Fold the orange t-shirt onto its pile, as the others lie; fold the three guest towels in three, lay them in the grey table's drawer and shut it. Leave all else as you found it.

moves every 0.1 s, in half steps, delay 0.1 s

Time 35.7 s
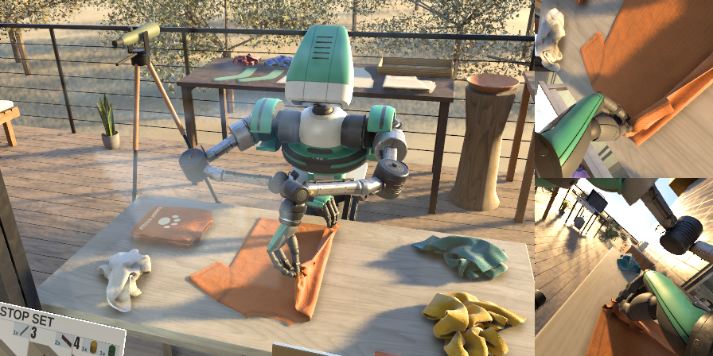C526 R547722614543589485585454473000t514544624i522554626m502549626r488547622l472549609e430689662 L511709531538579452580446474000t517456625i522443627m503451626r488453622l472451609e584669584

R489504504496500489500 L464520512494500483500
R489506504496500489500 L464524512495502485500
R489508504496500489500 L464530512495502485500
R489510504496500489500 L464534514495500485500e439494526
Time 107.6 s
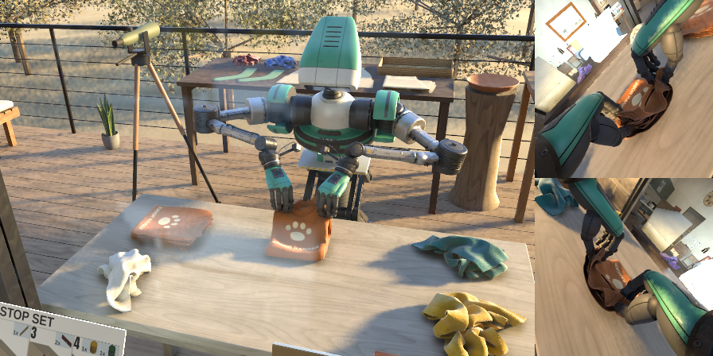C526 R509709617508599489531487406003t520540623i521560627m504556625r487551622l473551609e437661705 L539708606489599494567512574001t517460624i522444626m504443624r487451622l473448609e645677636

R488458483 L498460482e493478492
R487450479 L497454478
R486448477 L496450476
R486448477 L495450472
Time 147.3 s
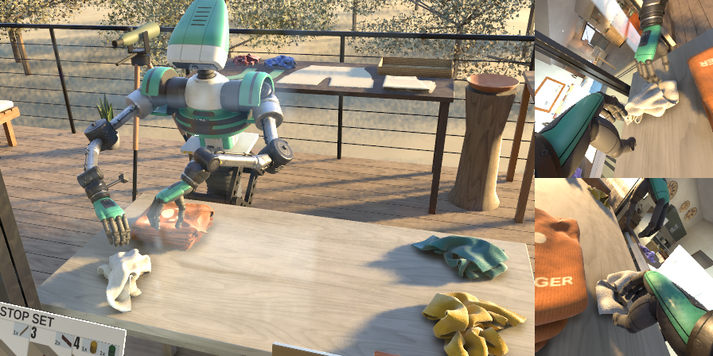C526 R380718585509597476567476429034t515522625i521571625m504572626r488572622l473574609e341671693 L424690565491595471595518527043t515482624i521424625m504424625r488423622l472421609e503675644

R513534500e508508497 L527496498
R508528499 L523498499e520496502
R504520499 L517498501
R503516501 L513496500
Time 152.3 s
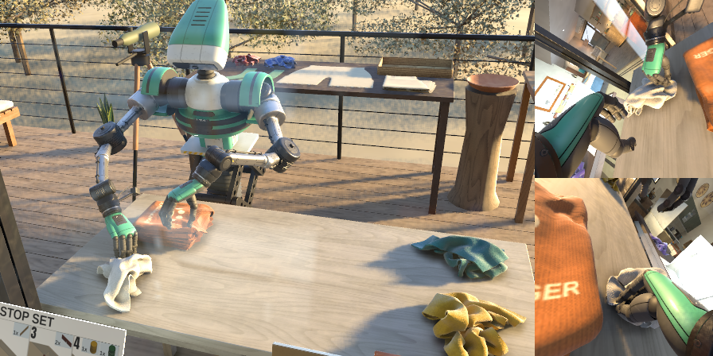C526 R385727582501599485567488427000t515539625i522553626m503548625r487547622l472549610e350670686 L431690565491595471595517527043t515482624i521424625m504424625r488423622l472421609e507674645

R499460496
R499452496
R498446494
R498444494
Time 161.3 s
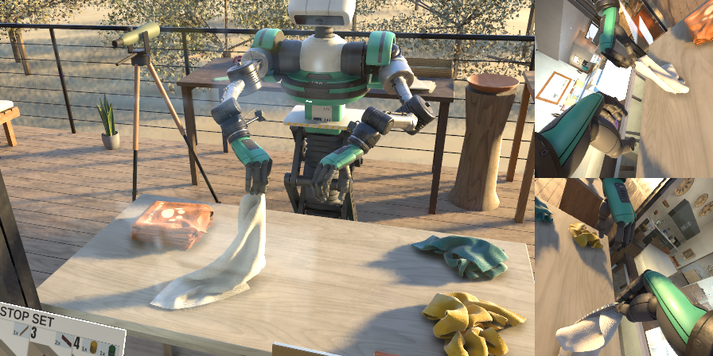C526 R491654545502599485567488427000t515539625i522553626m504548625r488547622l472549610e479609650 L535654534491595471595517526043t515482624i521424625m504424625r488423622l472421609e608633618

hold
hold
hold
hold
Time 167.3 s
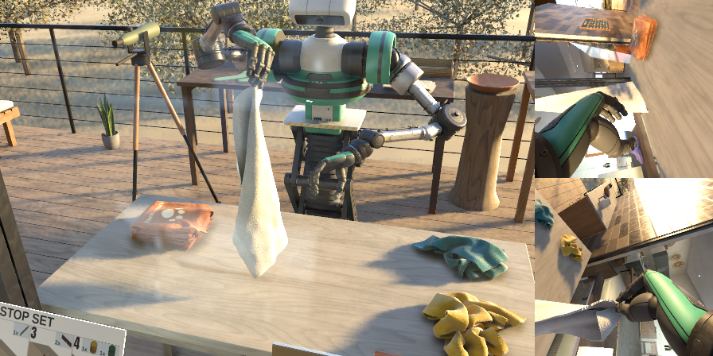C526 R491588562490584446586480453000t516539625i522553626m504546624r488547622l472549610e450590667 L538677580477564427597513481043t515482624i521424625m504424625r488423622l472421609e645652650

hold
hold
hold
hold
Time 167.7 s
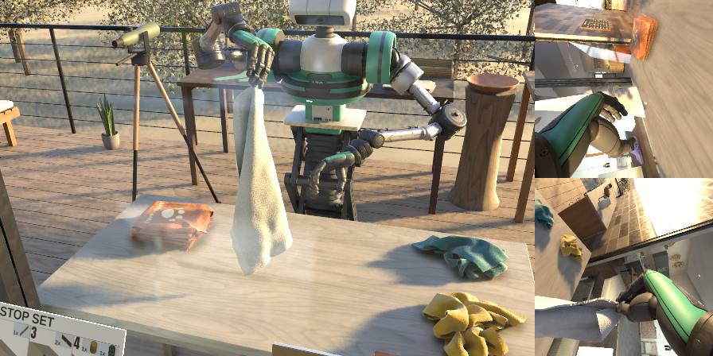C526 R491588562490584446586480453000t516539625i522553626m504546624r488547622l472549610e450590667 L538677580477564427597513481043t515482624i521424625m504424625r488423622l472421609e645652650

hold
hold
hold
hold
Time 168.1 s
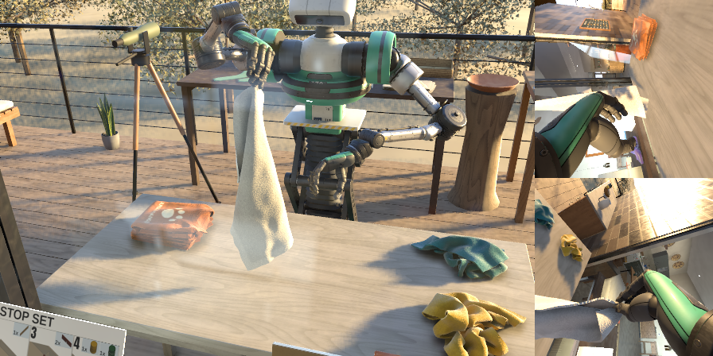C526 R491588562490584446586480453000t516539625i522553626m504546624r488547622l472549610e450590667 L538677580477564427597513481043t515482624i521424625m504424625r488423622l472421609e645652650

hold
hold
hold
hold
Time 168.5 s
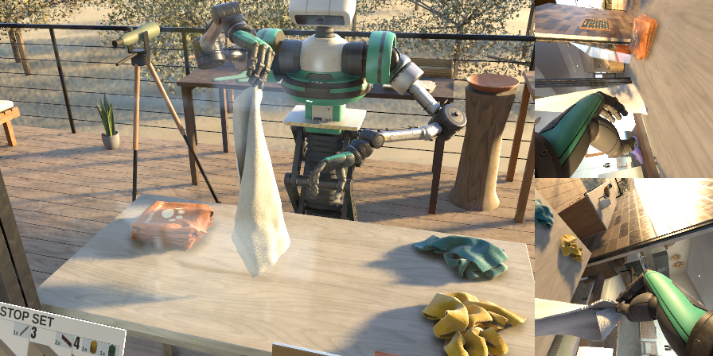C526 R491588562490584446586480453000t516539625i522553626m504546624r488547622l472549610e450590667 L538677580477564427597513481043t515482624i521424625m504424625r488423622l472421609e645652650

hold
hold
hold
hold
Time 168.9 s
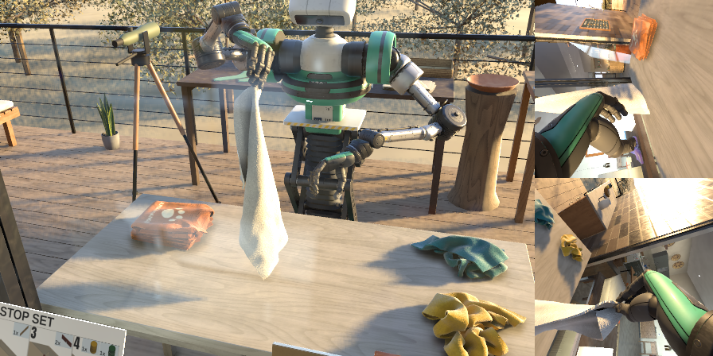C526 R491588562490584446586480453000t516539625i522553626m504546624r488547622l472549610e450590667 L538677580477564427597513481043t515482624i521424625m504424625r488423622l472421609e645652650

hold
hold
hold
hold
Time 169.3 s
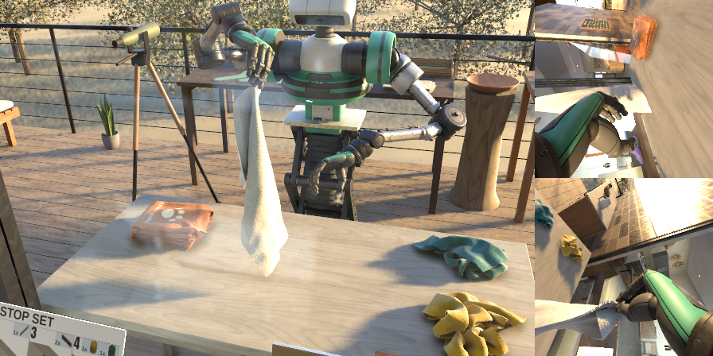C526 R491588562490584446586480453000t516539625i522553626m504546624r488547622l472549610e450590667 L538677580477564427597513481043t515482624i521424625m504424625r488423622l472421609e645652650

hold
hold
hold
hold
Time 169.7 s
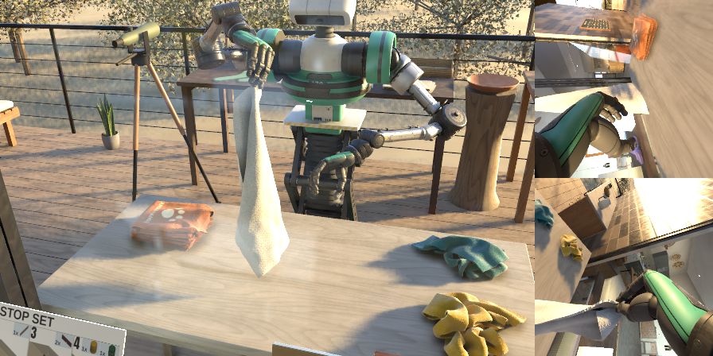C526 R491588562490584446586480453000t516539625i522553626m504546624r488547622l472549610e450590667 L538677580477564427597513481043t515482624i521424625m504424625r488423622l472421609e645652650

hold
hold
hold
hold
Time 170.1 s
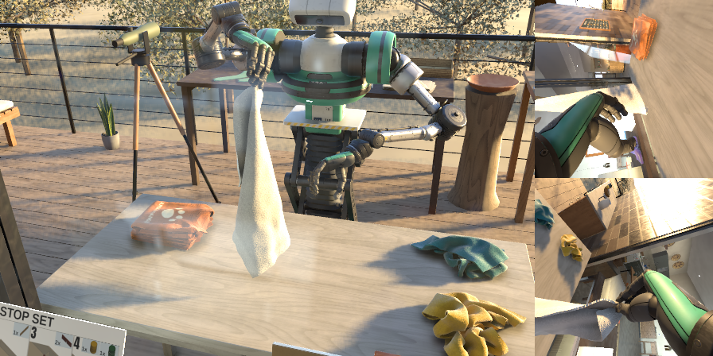C526 R491588562490584446586480453000t516539625i522553626m504546624r488547622l472549610e450590667 L538677580477564427597513481043t515482624i521424625m504424625r488423622l472421609e645652650

hold
hold
hold
hold
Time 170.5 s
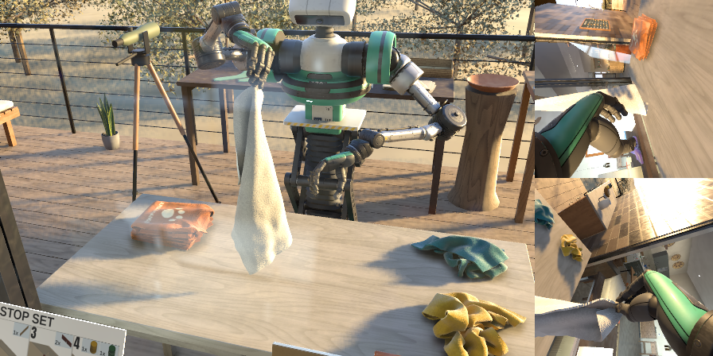C526 R491588562490584446586480453000t516539625i522553626m504546624r488547622l472549610e450590667 L538677580477564427597513481043t515482624i521424625m504424625r488423622l472421609e645652650

hold
hold
hold
hold
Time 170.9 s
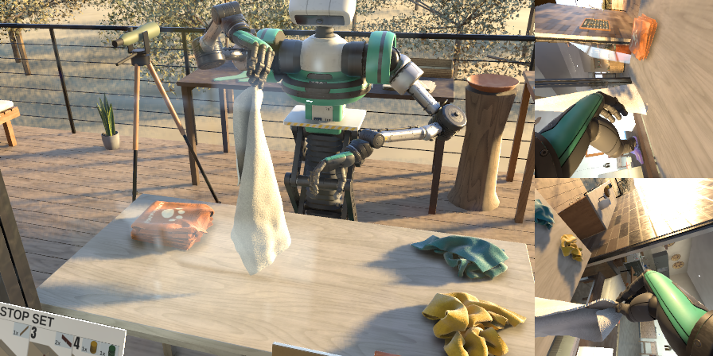C526 R491588562490584446586480453000t516539625i522553626m504546624r488547622l472549610e450590667 L538677580477564427597513481043t515482624i521424625m504424625r488423622l472421609e645652650

hold
hold
hold
hold
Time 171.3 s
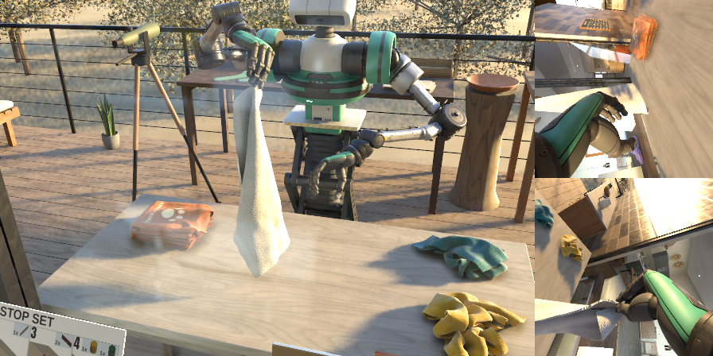C526 R491588562490584446586480453000t516539625i522553626m504546624r488547622l472549610e450590667 L538677580477564427597513481043t515482624i521424625m504424625r488423622l472421609e645652650

hold
hold
hold
hold
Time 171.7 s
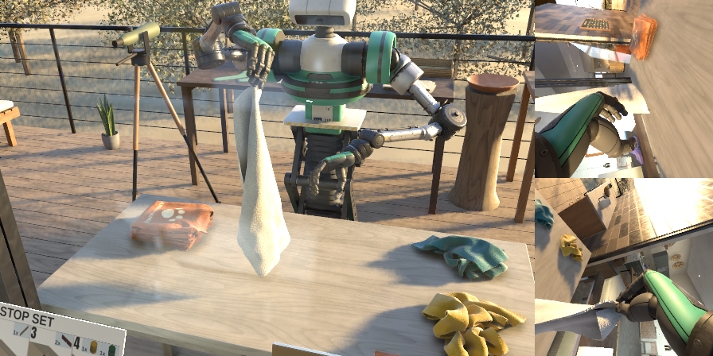C526 R491588562490584446586480453000t516539625i522553626m504546624r488547622l472549610e450590667 L538677580477564427597513481043t515482624i521424625m504424625r488423622l472421609e645652650

hold
hold
hold
hold
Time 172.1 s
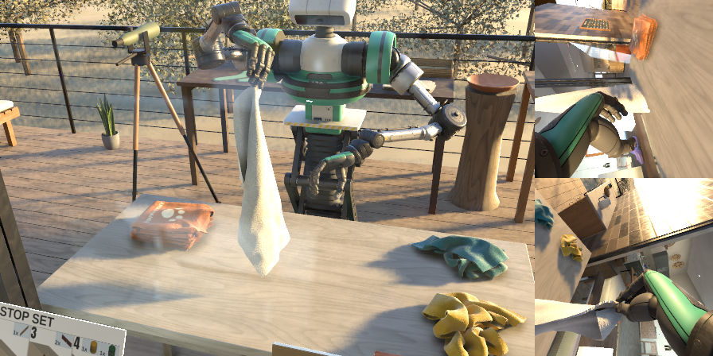C526 R491588562490584446586480453000t516539625i522553626m504546624r488547622l472549610e450590667 L538677580477564427597513481043t515482624i521424625m504424625r488423622l472421609e645652650

hold
hold
hold
hold
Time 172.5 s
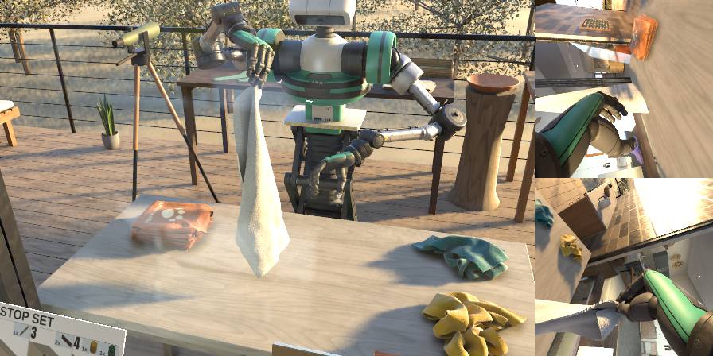C526 R491588562490584446586480453000t516539625i522553626m504546624r488547622l472549610e450590667 L538677580477564427597513481043t515482624i521424625m504424625r488423622l472421609e645652650

hold
hold
hold
hold
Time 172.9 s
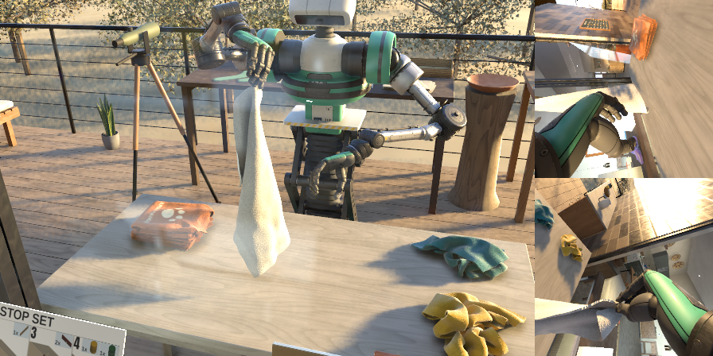C526 R491588562490584446586480453000t516539625i522553626m504546624r488547622l472549610e450590667 L538677580477564427597513481043t515482624i521424625m504424625r488423622l472421609e645652650

hold
hold
hold
hold
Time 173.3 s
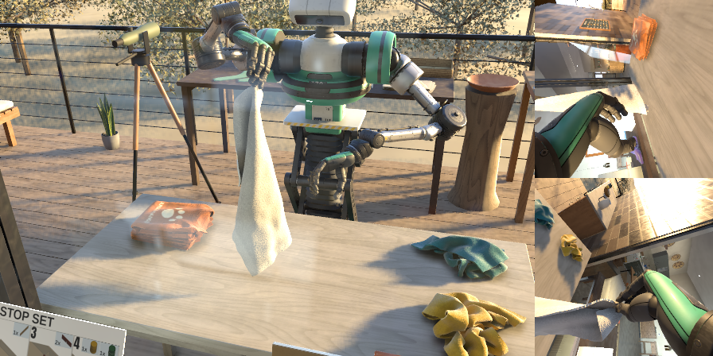C526 R491588562490584446586480453000t516539625i522553626m504546624r488547622l472549610e450590667 L538677580477564427597513481043t515482624i521424625m504424625r488423622l472421609e645652650

hold
hold
hold
hold
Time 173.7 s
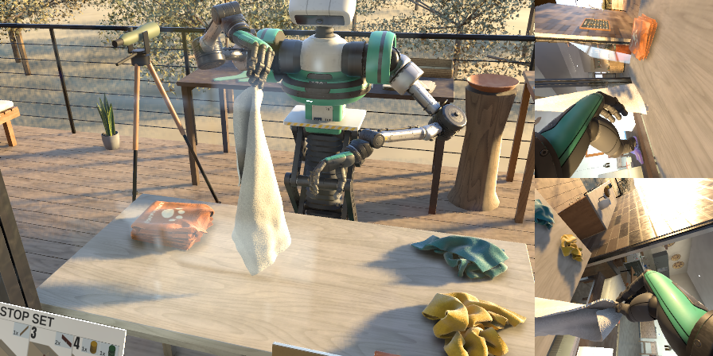C526 R491588562490584446586480453000t516539625i522553626m504546624r488547622l472549610e450590667 L538677580477564427597513481043t515482624i521424625m504424625r488423622l472421609e645652650

hold
hold
hold
hold
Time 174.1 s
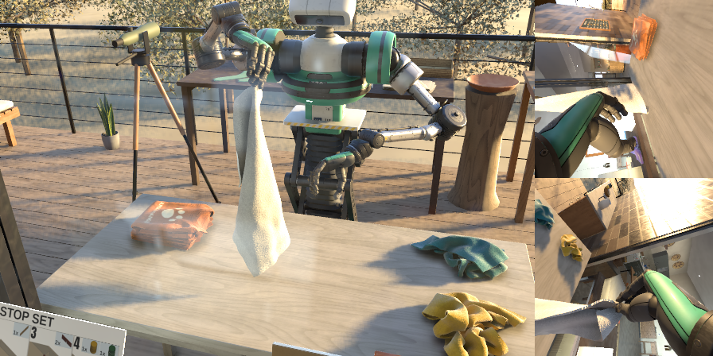C526 R491588562490584446586480453000t516539625i522553626m504546624r488547622l472549610e450590667 L538677580477564427597513481043t515482624i521424625m504424625r488423622l472421609e645652650

hold
hold
hold
hold
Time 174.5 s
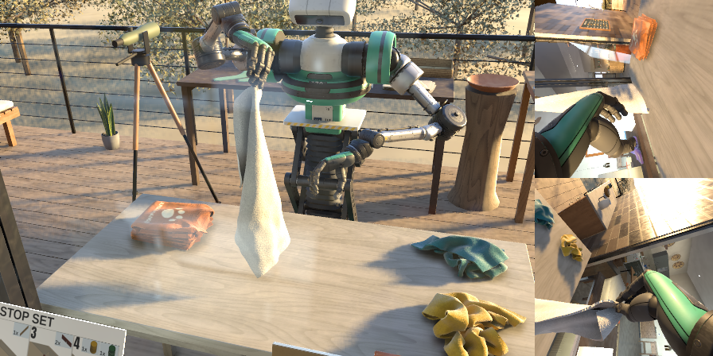C526 R491588562490584446586480453000t516539625i522553626m504546624r488547622l472549610e450590667 L538677580477564427597513481043t515482624i521424625m504424625r488423622l472421609e645652650

hold
hold
hold
hold
hold
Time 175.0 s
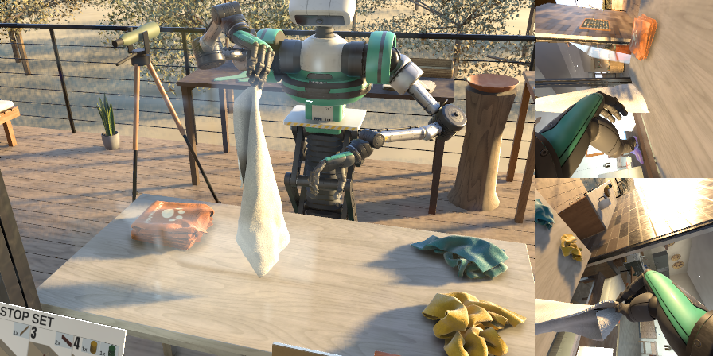C526 R491588562490584446586480453000t516539625i522553626m504546624r488547622l472549610e450590667 L538677580477564427597513481043t515482624i521424625m504424625r488423622l472421609e645652650

hold
hold
hold
hold
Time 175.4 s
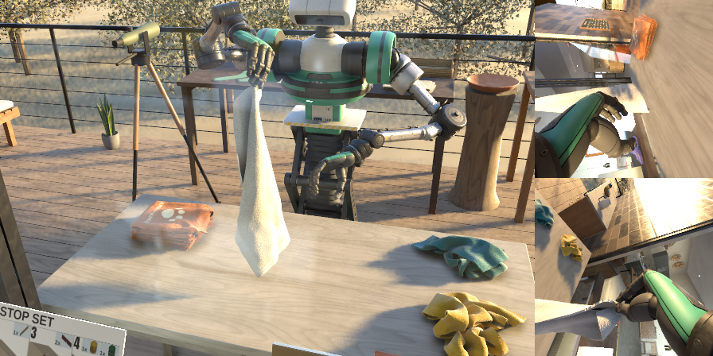C526 R491588562490584446586480453000t516539625i522553626m504546624r488547622l472549610e450590667 L538677580477564427597513481043t515482624i521424625m504424625r488423622l472421609e645652650

hold
hold
hold
hold
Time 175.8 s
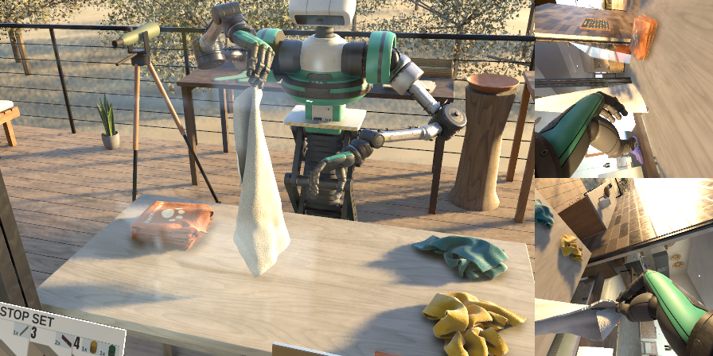C526 R491588562490584446586480453000t516539625i522553626m504546624r488547622l472549610e450590667 L538677580477564427597513481043t515482624i521424625m504424625r488423622l472421609e645652650

hold
hold
hold
hold
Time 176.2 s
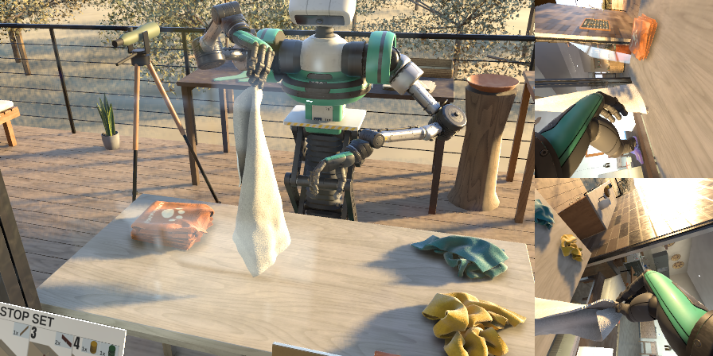C526 R491588562490584446586480453000t516539625i522553626m504546624r488547622l472549610e450590667 L538677580477564427597513481043t515482624i521424625m504424625r488423622l472421609e645652650

hold
hold
hold
hold
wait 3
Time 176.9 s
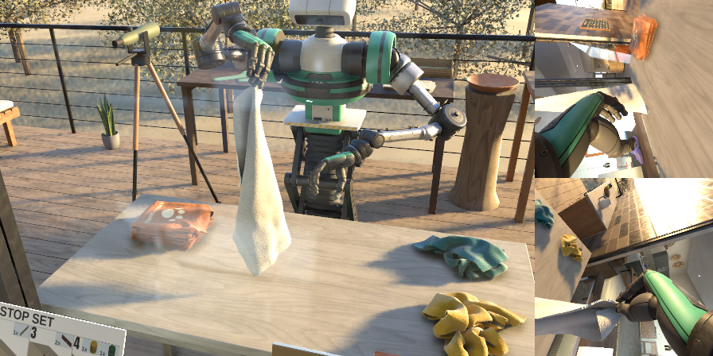C526 R491588562490584446586480453000t516539625i522553626m504546624r488547622l472549610e450590667 L538677580477564427597513481043t515482624i521424625m504424625r488423622l472421609e645652650

hold
hold
hold
hold
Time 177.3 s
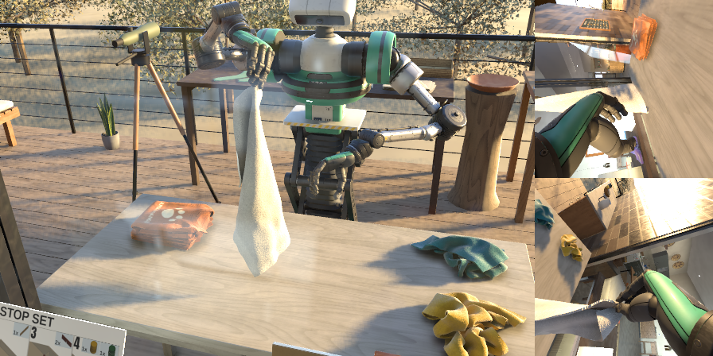C526 R491588562490584446586480453000t516539625i522553626m504546624r488547622l472549610e450590667 L538677580477564427597513481043t515482624i521424625m504424625r488423622l472421609e645652650

hold
hold
hold
hold
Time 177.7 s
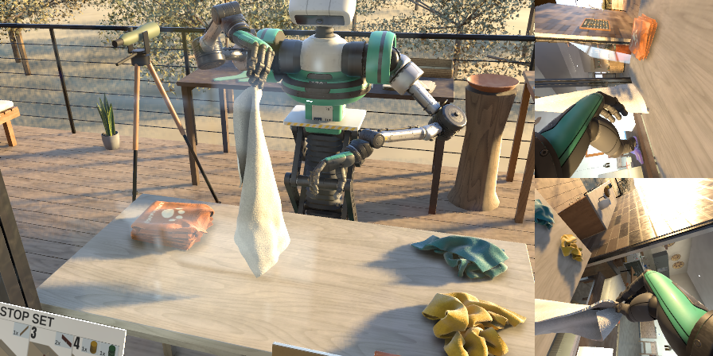C526 R491588562490584446586480453000t516539625i522553626m504546624r488547622l472549610e450590667 L538677580477564427597513481043t515482624i521424625m504424625r488423622l472421609e645652650

hold
hold
hold
hold
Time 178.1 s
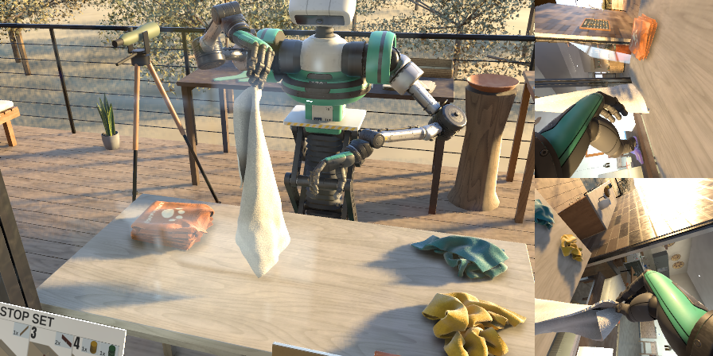C526 R491588562490584446586480453000t516539625i522553626m504546624r488547622l472549610e450590667 L538677580477564427597513481043t515482624i521424625m504424625r488423622l472421609e645652650

hold
hold
hold
hold
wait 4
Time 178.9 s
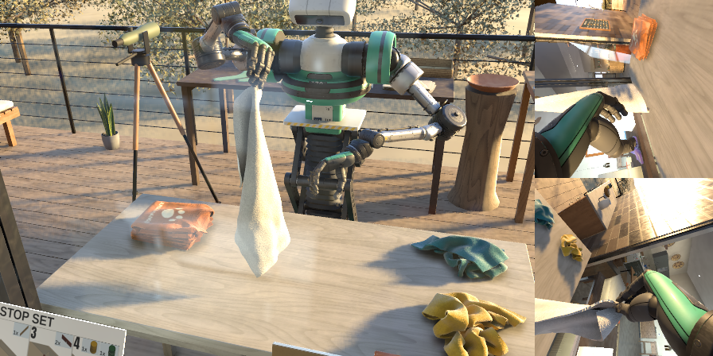C526 R491588562490584446586480453000t516539625i522553626m504546624r488547622l472549610e450590667 L538677580477564427597513481043t515482624i521424625m504424625r488423622l472421609e645652650

hold
hold
hold
hold
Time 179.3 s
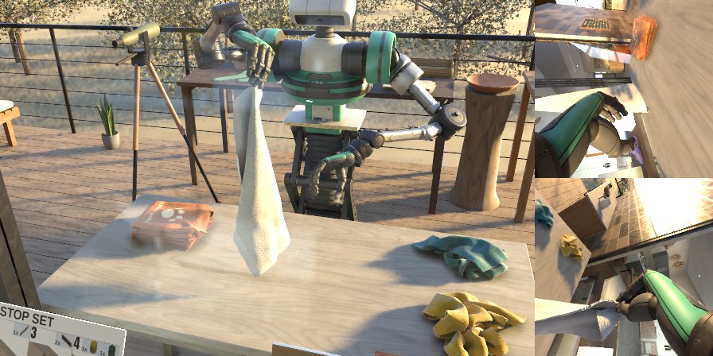C526 R491588562490584446586480453000t516539625i522553626m504546624r488547622l472549610e450590667 L538677580477564427597513481043t515482624i521424625m504424625r488423622l472421609e645652650

hold
hold
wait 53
R502498499 L499500503t500504500i500497500m500497500r500497500l501497500
R504498499500502500500 L497498505497498499500
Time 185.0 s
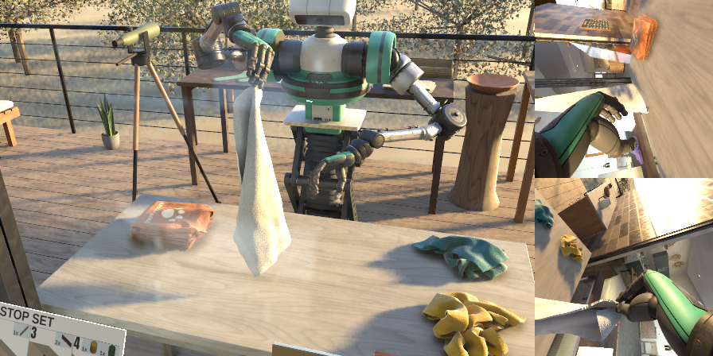C526 R491588562490584446586480453000t516539625i522553626m504546624r488547622l472549610e450590666 L538677580477564427597513481044t515483624i521424625m504423625r488422622l472421609e645652650

R504498501500504500500 L496498508497496499500t500503500i500497500
R506498500498506501500 L496498508497496499500l500499500
R506498500498506501500 L494498508497496499500
R508500499500506500500 L493498511499496498500
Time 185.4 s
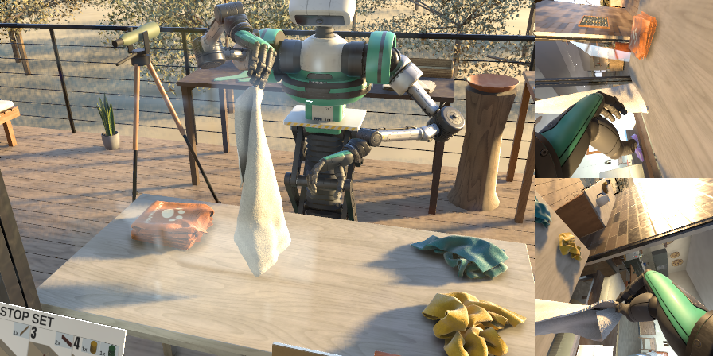C526 R492588562488584446584480450000t516539625i522553626m504546624r488547622l472549610e450590666 L537677581479563426598512483050t515486624i521421625m504421625r488420622l473418609e644654651

R509500497500506500500 L491498511499494498500
R509498497500508500500 L491496511497492497500
R512498498500508500500 L491498511495492497500
R512498498500508500500 L489498512497492497500
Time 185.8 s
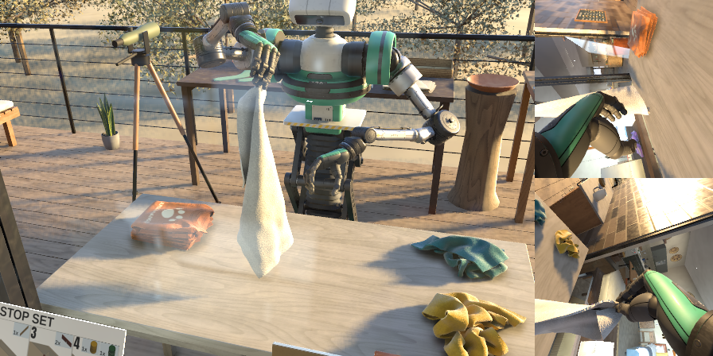C526 R494588561485584448581480445000t516539625i522553626m504546624r488547622l472549610e451589666 L535677584484562423599510488050t515486624i521421625m504421625r488420622l473418609e640659654

R511498496498510501500 L489498512497492497500
R513498496498512501500 L487498513494492496500
R516500497500512500500 L486498515494490496500
R516498497500512500500 L485498513496488495500
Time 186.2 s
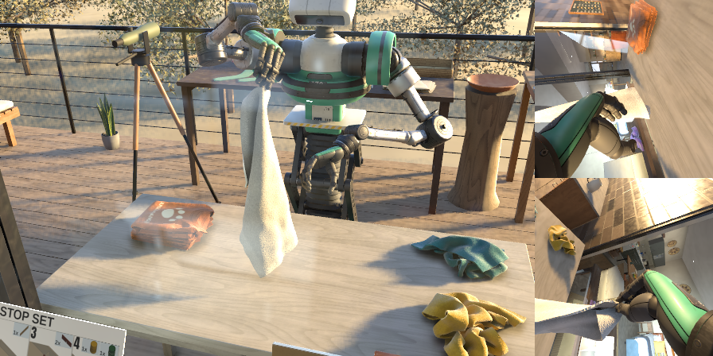C526 R497588560481584449577480439000t516539625i522553626m504546624r488547622l472549610e453588665 L533676586491560421600507494050t515486624i521421625m504421625r488420622l473418609e635664657

R518498496500514500500e512482498 L485498513496488495500
R517498494500514500500 L484498514494488496500
R519498494498514501500 L483500512494488496500
R520498496498516501500 L482500510494488496500
